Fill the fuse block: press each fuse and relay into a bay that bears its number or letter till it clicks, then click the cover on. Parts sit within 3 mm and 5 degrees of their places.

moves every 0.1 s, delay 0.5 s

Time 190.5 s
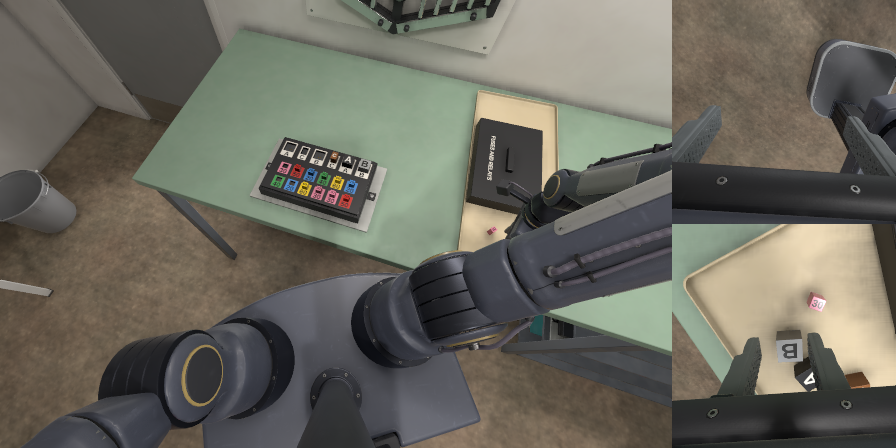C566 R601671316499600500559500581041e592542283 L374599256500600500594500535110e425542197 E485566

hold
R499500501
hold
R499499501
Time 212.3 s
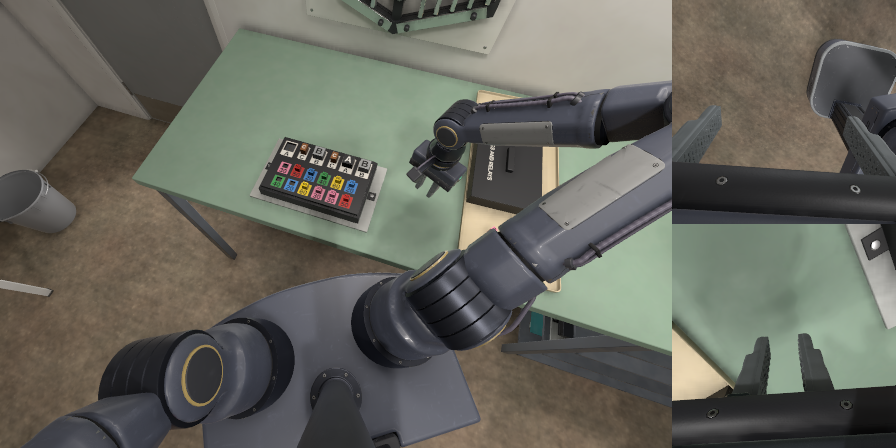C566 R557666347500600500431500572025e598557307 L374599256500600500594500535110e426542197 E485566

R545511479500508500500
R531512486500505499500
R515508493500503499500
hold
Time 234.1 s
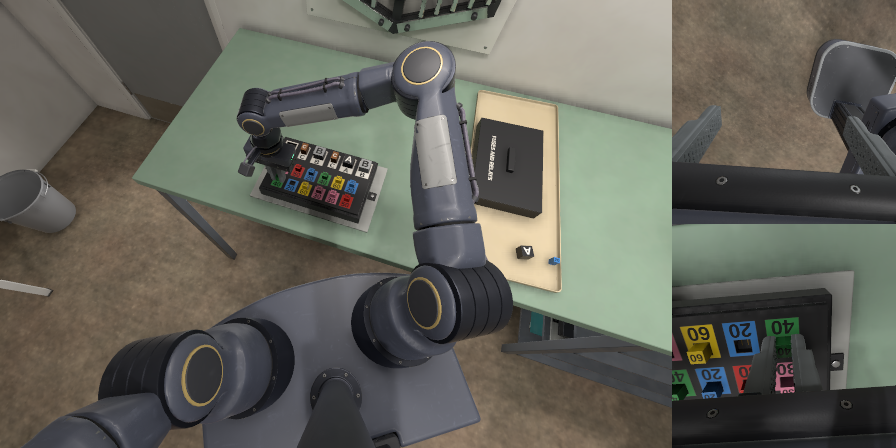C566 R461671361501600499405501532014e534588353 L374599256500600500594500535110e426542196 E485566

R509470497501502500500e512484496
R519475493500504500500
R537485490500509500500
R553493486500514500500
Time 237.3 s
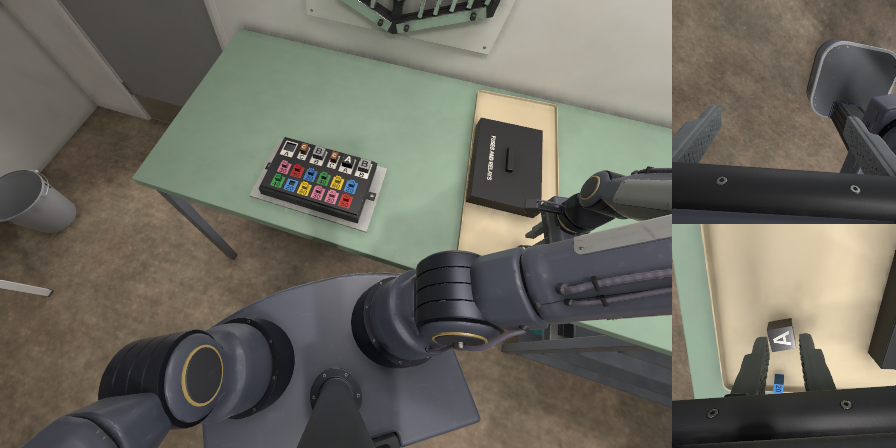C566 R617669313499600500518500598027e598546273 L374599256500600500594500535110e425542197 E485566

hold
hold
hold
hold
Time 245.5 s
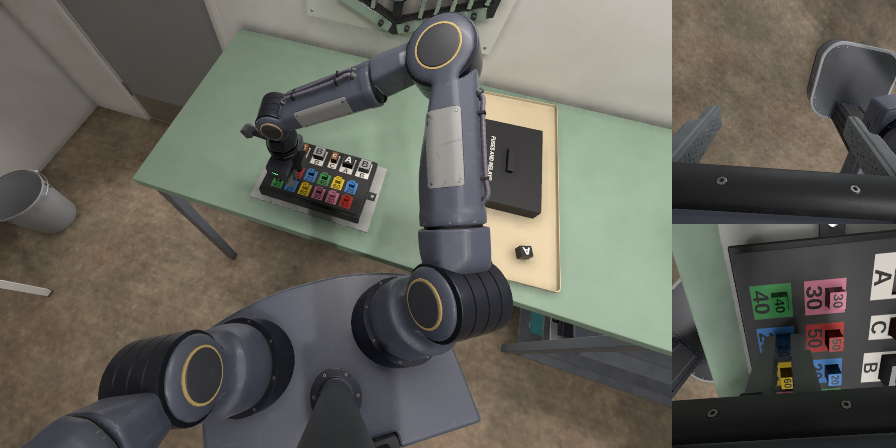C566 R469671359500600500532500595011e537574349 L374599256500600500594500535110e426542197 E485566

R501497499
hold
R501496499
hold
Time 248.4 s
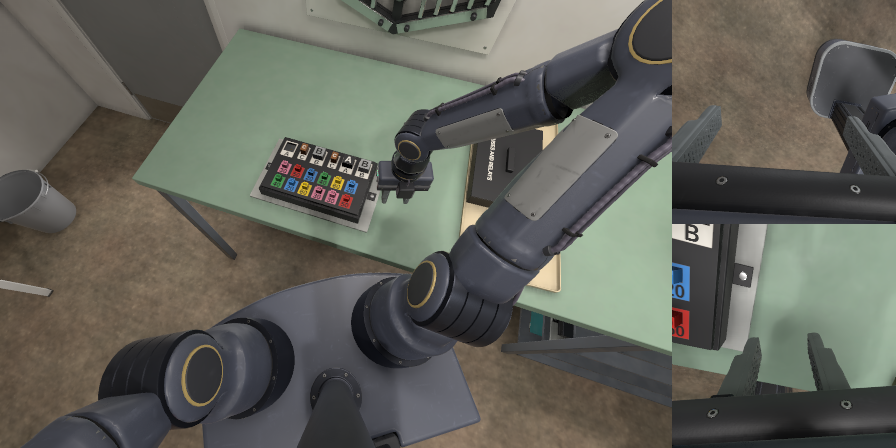C566 R537663339499600500600501493041e575543313 L374599256500600500594500535110e426542197 E485566

R560505480500534499500e509500482
R561505480500534500500
R562505479500534500500
R560505479500533499500
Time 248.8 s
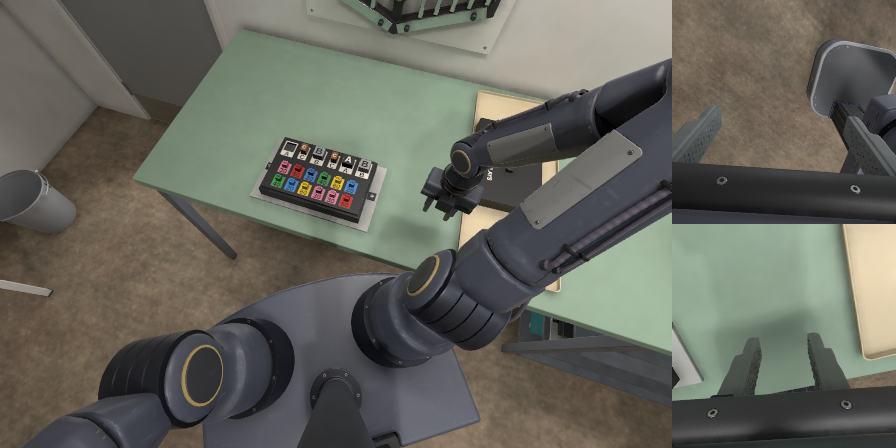C566 R562665332499600500585501447041e579539299 L374599256500600500594500535110e426542197 E485566

R559507478500533499500
R556508480500531500500
R544510483499525500500
R530511489499517499500
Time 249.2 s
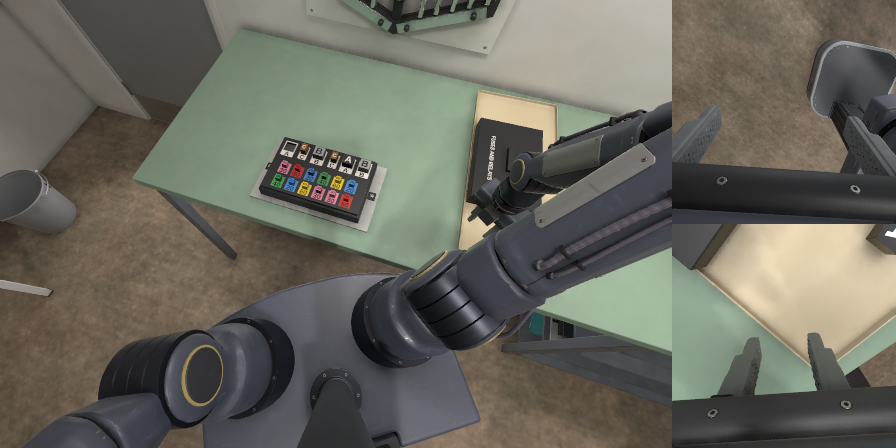C566 R587668323499600501549501413041e583538291 L374599256500600500594500535110e426542197 E485566

R514508495500509499500
R505503498
hold
hold
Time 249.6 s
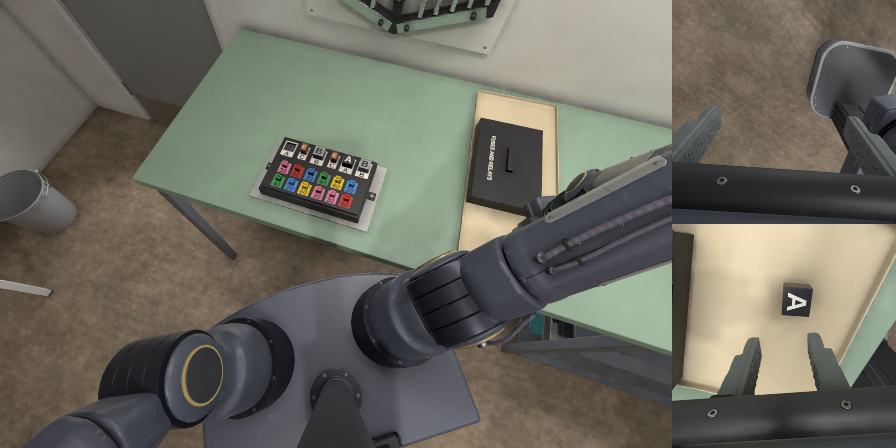C566 R611671315499600501506501400041e588541289 L374599256500600500594500535110e425542197 E485566

hold
hold
R498500501
hold
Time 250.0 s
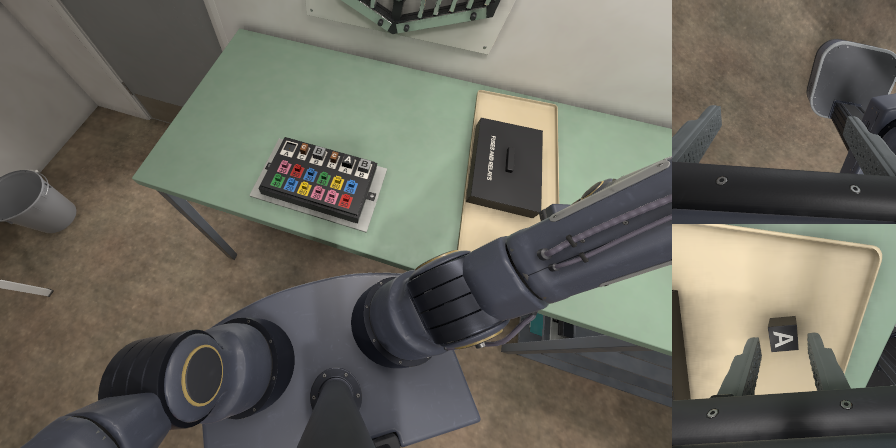C566 R617673313500600501494501400041e592544289 L374599256500600500594500535110e425542197 E485566

hold
hold
R500505500
R500511499
R500515499
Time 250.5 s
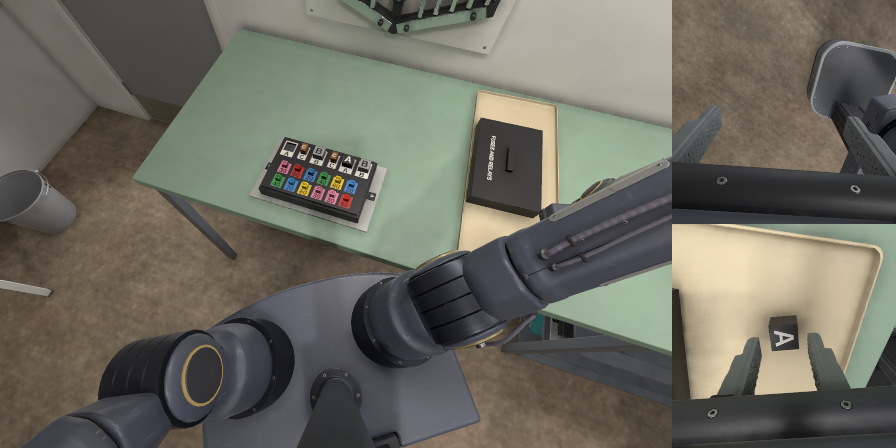C566 R616673313500600501494501400041e592544289 L374599256500600500594500535110e425542197 E485566

R500514500
R499511500
R500506500
hold
R500500500
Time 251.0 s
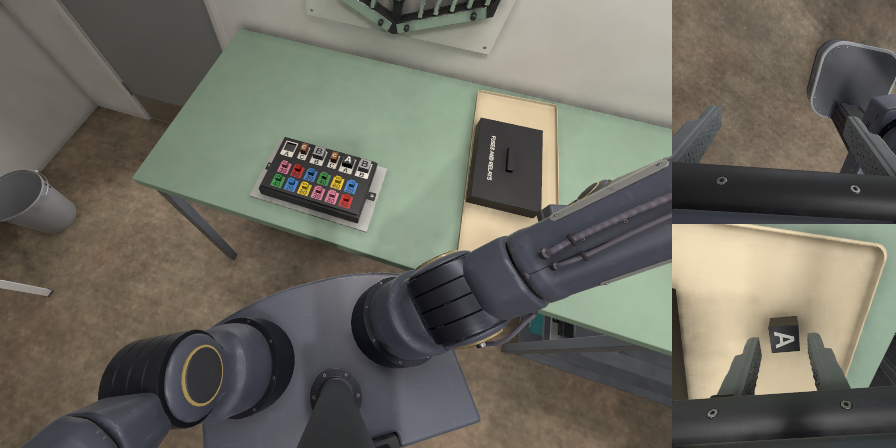C566 R616676313500600500494500400041e594545290 L374599256500600500594500535110e425542197 E485566

hold
hold
R500500500500499500460
hold
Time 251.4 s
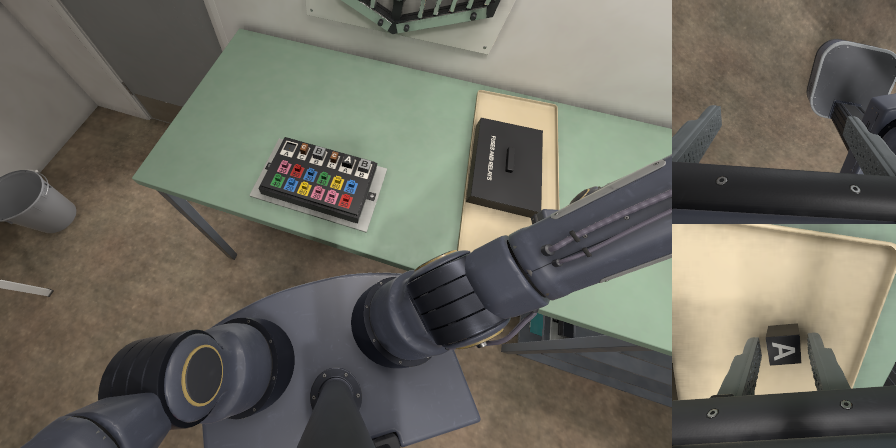C566 R616680313500600500494500400041e597549292 L374599256500600500594500535110e425542197 E485566

R499500500500500500500
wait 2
R500499499
R500491499
R500478500
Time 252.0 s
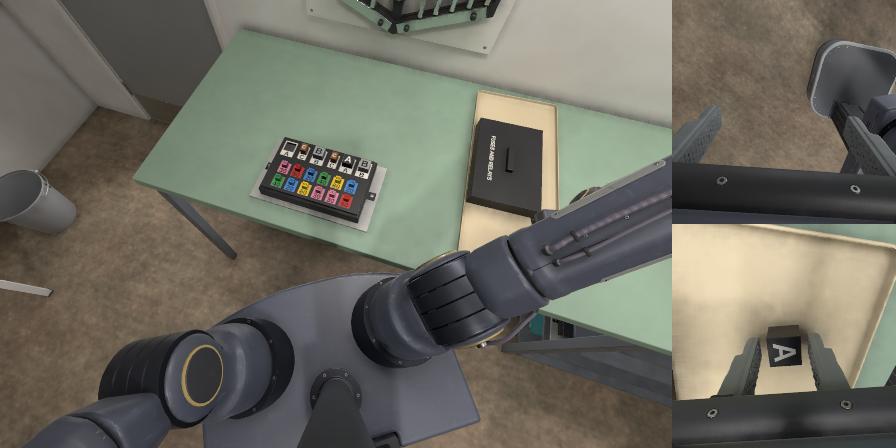C566 R616681313500600500495500400040e597549293 L374599256500600500594500535110e425542197 E485566

R496463502500498500500
R487454506500493500500
R473457513500486500500
R457471522500477500500
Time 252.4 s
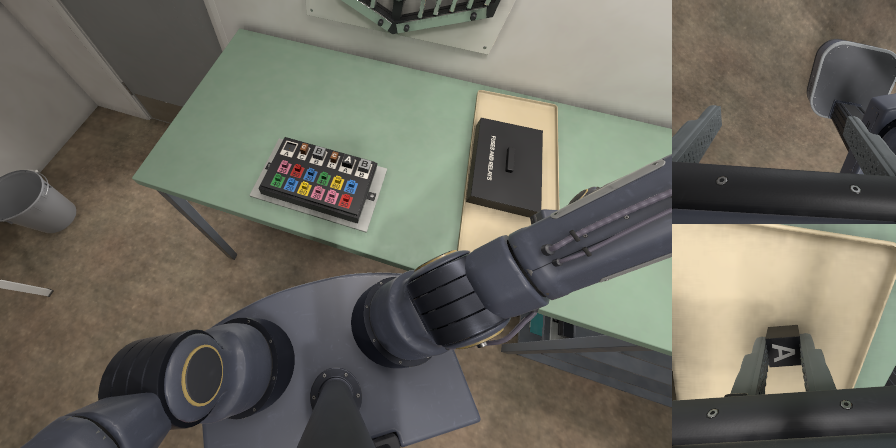C566 R616681313500600500495500400027e597549293 L374599256500600500594500535110e425542197 E485566

R447487526500471501500
R445496528500470501500
R443499529500469500500e500501506
R442500529500469500500
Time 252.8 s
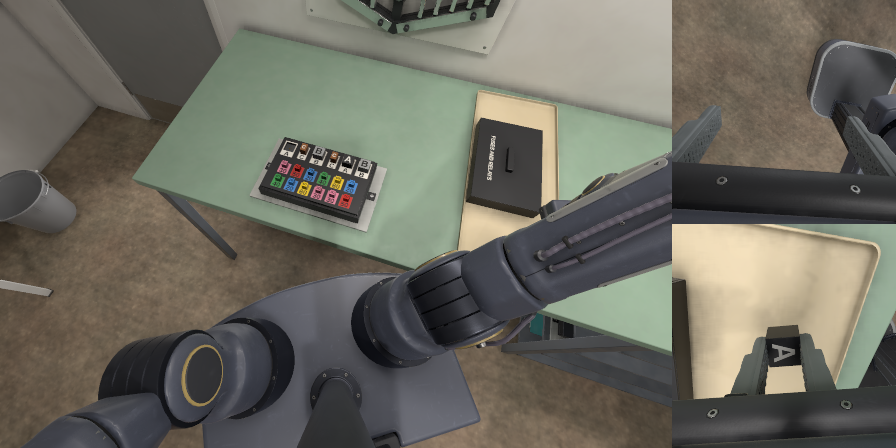C566 R614668314500600501499501400027e587540288 L374599256500600500594500535110e425542197 E485566

R444500528500469501500
R442500529500468501500
R444500528500469500500
R443500528500469500500
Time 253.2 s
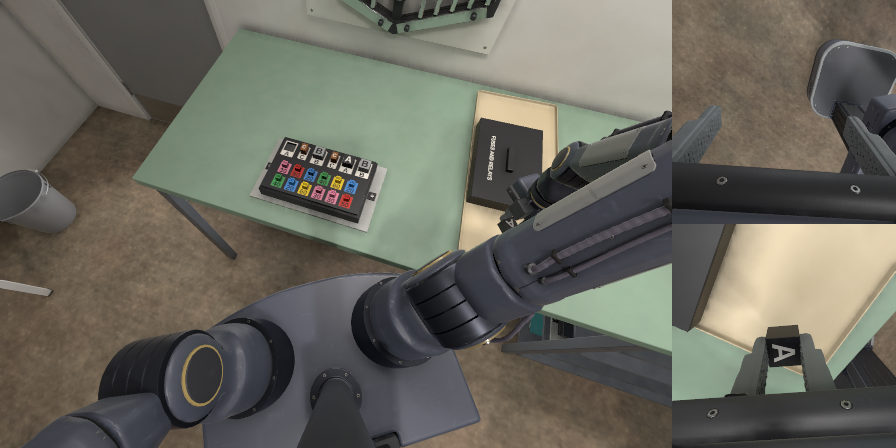C566 R595660324500600500535501406027e579534286 L374599256500600500594500535110e426542197 E485566

R444500528500470501500
R444500528500470501500
R443500528500469501500e496521542
R443500528500469500500e492523543
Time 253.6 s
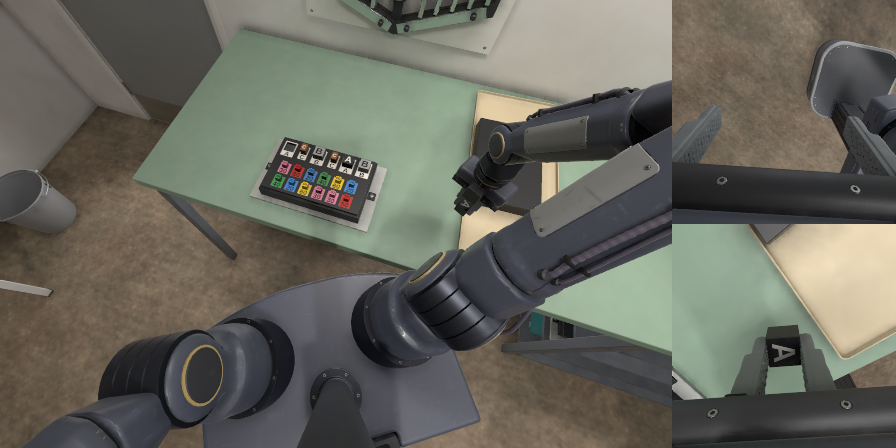C566 R571660336500600500572500431027e580537292 L374599256500600500594500535110e426542197 E485566

R444500528500469500500
R445500527501469500500
R443499528501469501500
R442499528500469501500
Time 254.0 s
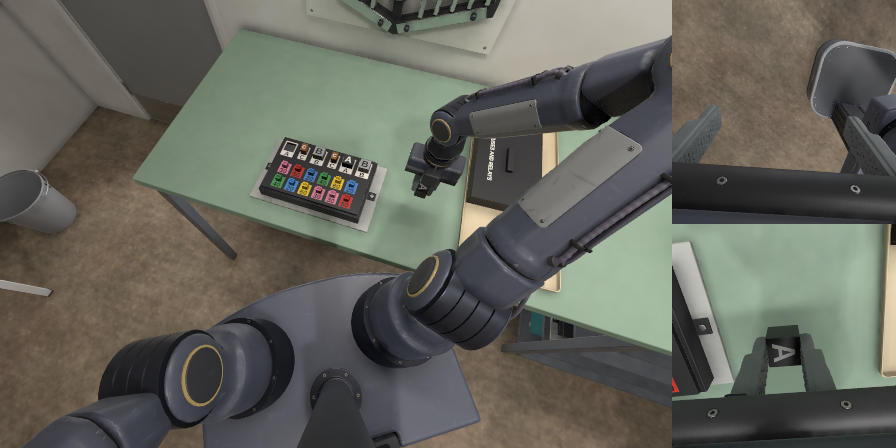C566 R547660347500600500595500469027e580543307 L374599256500600500594500535110e426542197 E485566

R443499528500469500500
R443500528501469500500e466531534
R443499528501468501500
R444500528500469501500
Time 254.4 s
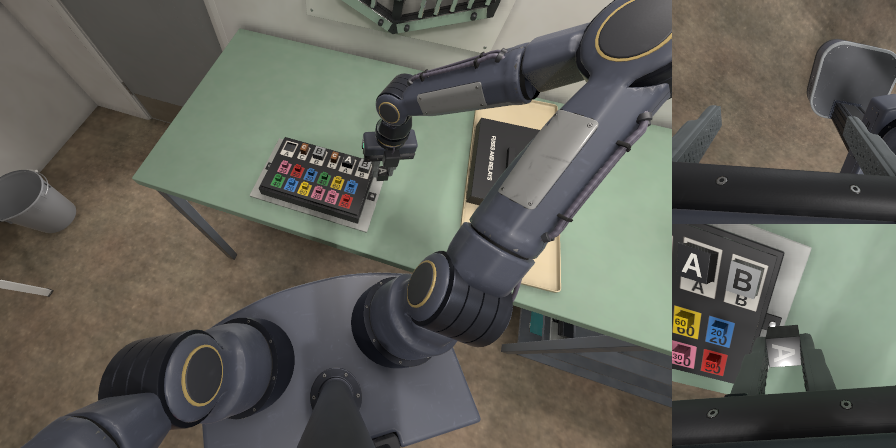C566 R524660359500600499599500513027e575553325 L374599256500600500594500535110e426542197 E485566

R444500528500469500500
R445502528501469500500
R450506525501472501500
R463513518501479501500
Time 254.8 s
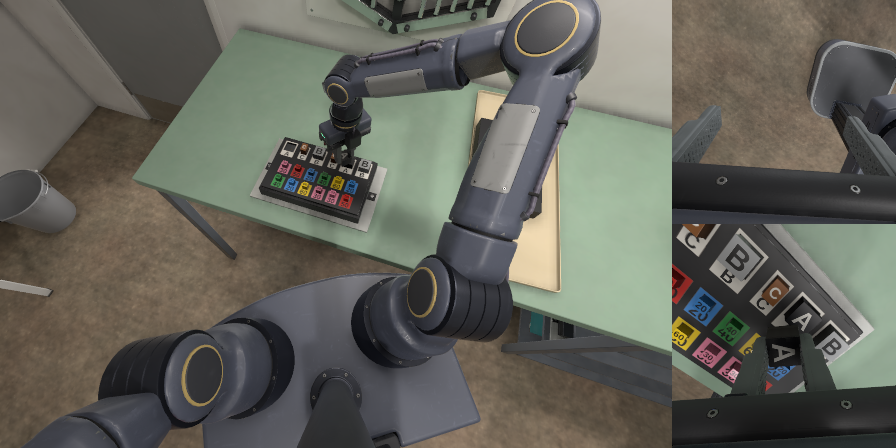C566 R500660371500600499584500555027e562564340 L374599256500600500594500535110e426542196 E485566

R479516511501487500500
R492515505
R499510501
hold
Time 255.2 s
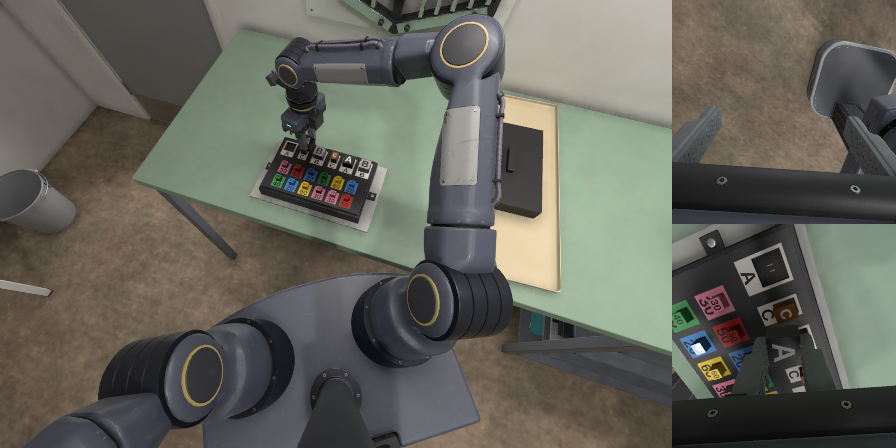C566 R477660382500600499551501586027e543577349 L374599256500600500594500535110e426542196 E485566

hold
R501499500
hold
hold
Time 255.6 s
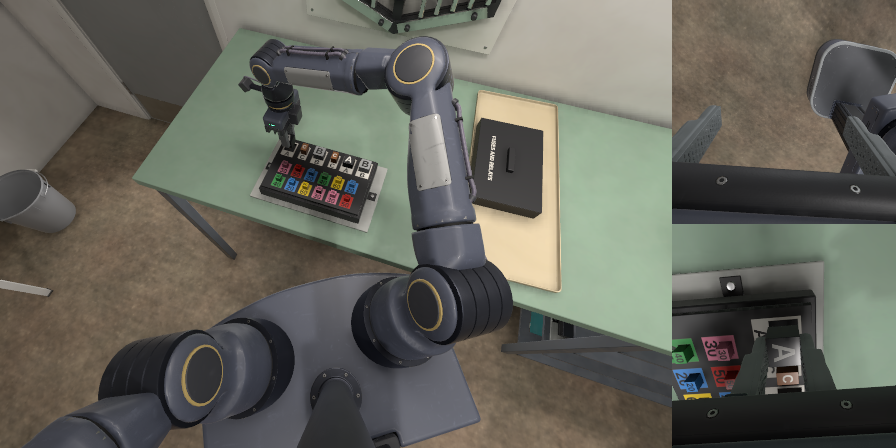C566 R466667388501600499532501595027e531585352 L374599255500600500594500535110e426542196 E485566

hold
hold
R502499498
R503499498
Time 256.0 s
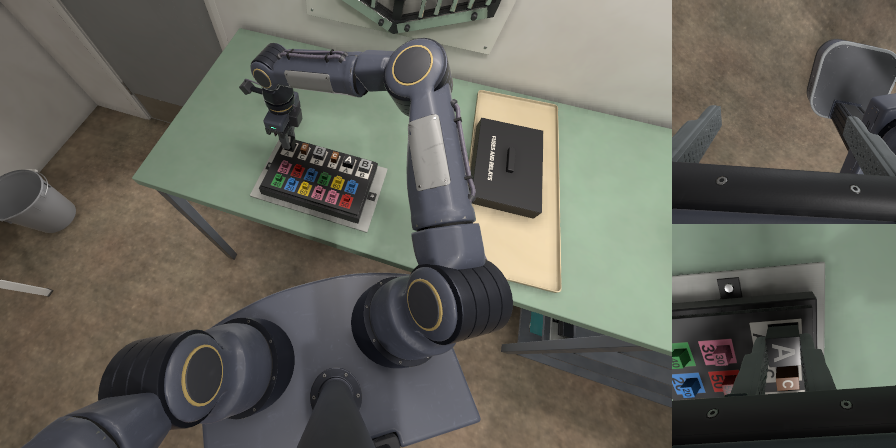C566 R466668388500600499532500595027e531586352 L374599255500600500594500535110e426542196 E485566

hold
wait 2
R500500499
R500501499
R500503499e502505501
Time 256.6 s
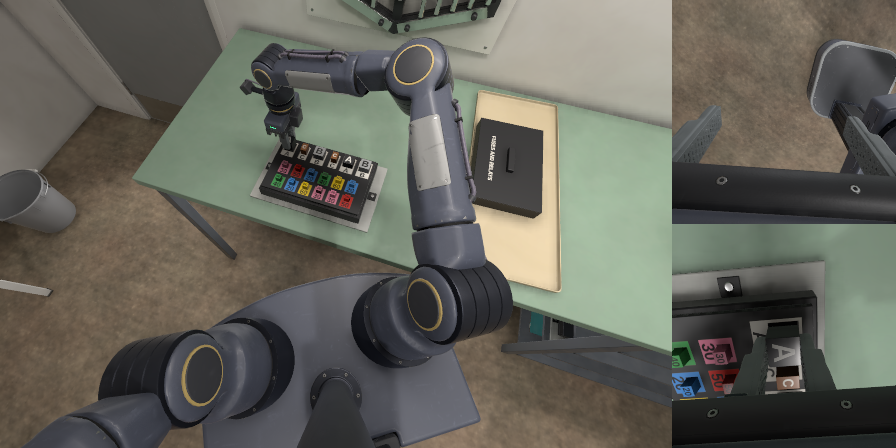C566 R466668388500600499532500595027e532586352 L374599256500600500594500535110e426542196 E485566

R501504500
R501508499
R501511499
R501515499
R501519499
R501518499
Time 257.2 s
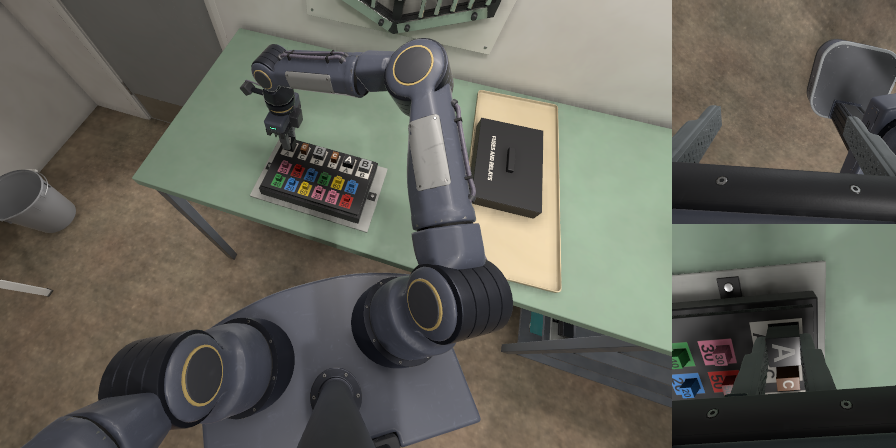C566 R466668388500600499532500595027e532586352 L374599256500600500594500535110e426542196 E485566

R501516499
R501506499
R501498499
R501496499
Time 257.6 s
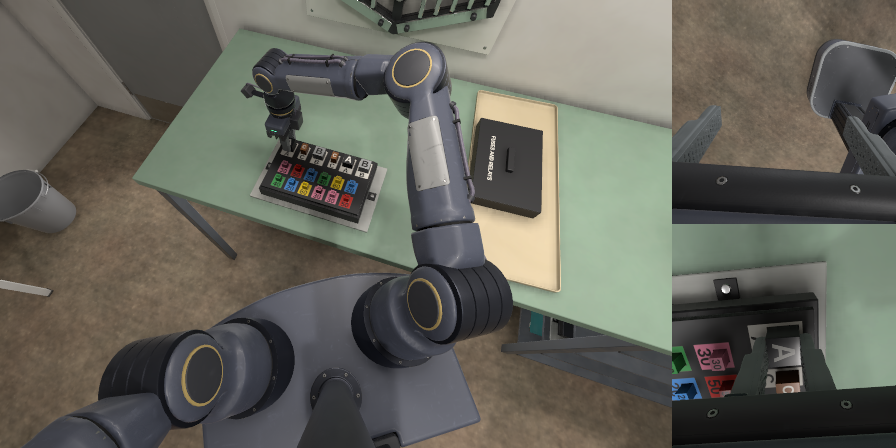C566 R466670388500600500532500595027e531588353 L374599256500600500594500535110e426542197 E485566

hold
hold
hold
R501496499500500500514
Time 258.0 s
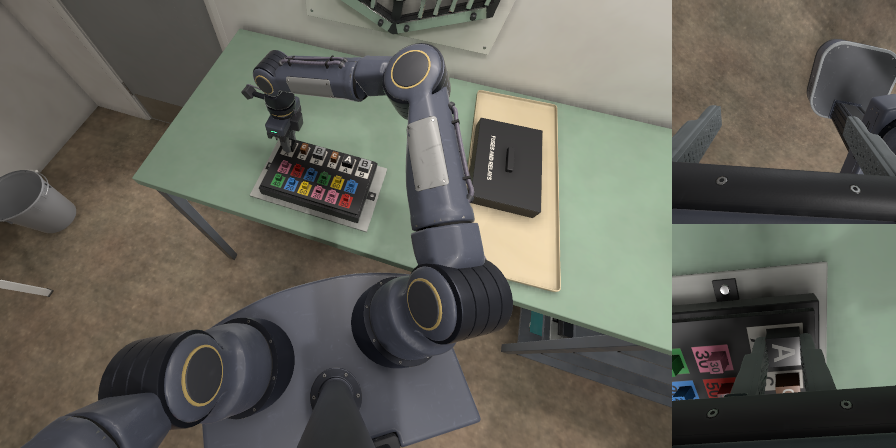C566 R466671388500600500532500595027e531588353 L374599256500600500594500535110e426542197 E485566

hold
hold
hold
R501498499
R501487499
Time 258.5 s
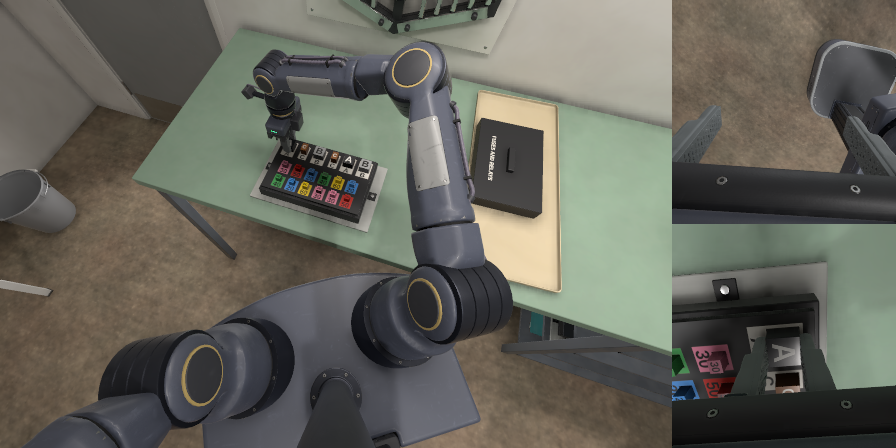C566 R466671388500600500532500595027e532588352 L374599255500600500594500535110e426542196 E485566

R502474499500500500504
R510469499500502501500e513485497
R522472498500506500500
R541483497500512500500
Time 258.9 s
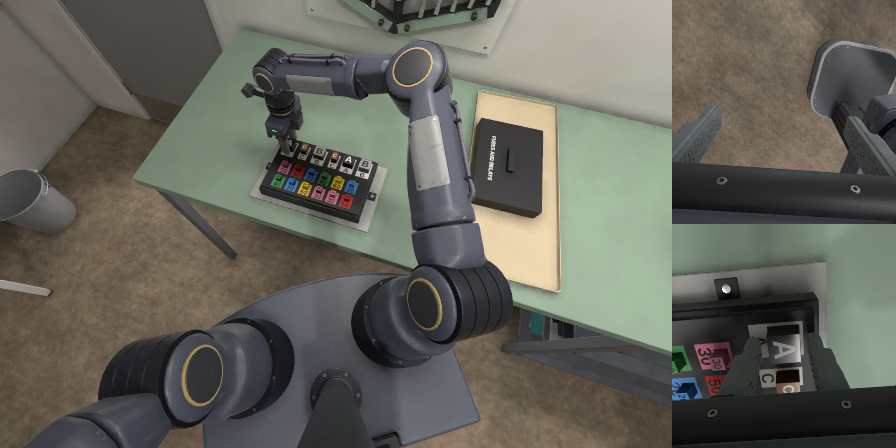C566 R466670388500600500532500595041e532587352 L374599255500600500594500535110e426542196 E485566

R556490496500516500500
R566496495500518500500e554481488
R567498495499518500500
R567500495499519500500
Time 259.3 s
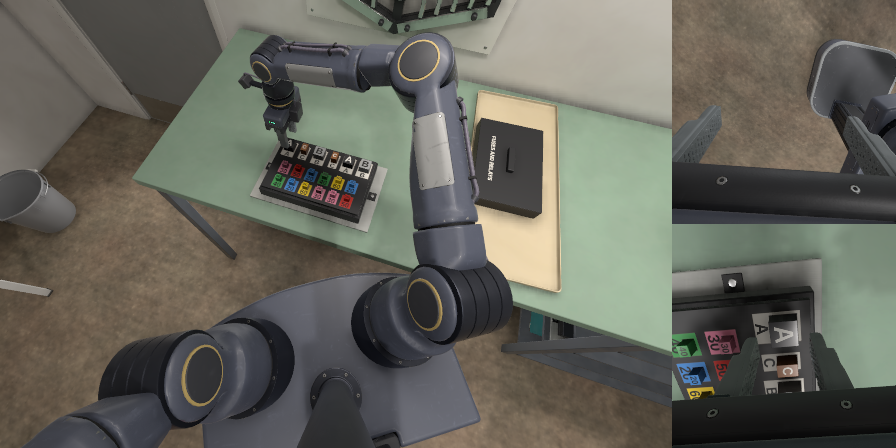C566 R468662387500600500533500594045e534583351 L374599256500600500594500535110e426542196 E485566

R565499495500519500500
R565499495500519500500e542485476
R566499495500518500500e539487475
R567500495500518500500e535488473
